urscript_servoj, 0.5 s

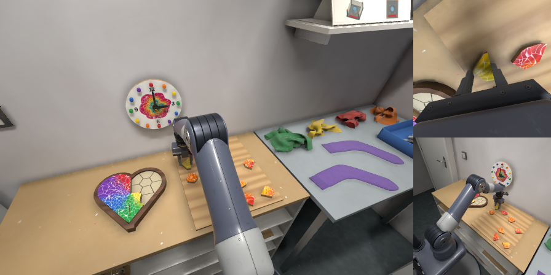R joints -1 62 52 0 66 11, 661 7 33, -1 0 -100, -18 -98 0, 43. Torso joints 472. Base. Camera 23 125 709, 73 -26 -63, -34 -94 0
servoj([-0.0098, 1.0849, 0.9128, 0.0039, 1.1518, 0.1875])
rq_move(156)
set_torso([0.472])
set_base([0.000, 0.000, 0.0000])

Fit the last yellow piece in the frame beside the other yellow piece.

servoj([-0.0099, 1.0534, 0.9026, 0.0044, 1.1934, 0.1879])
rq_move(178)
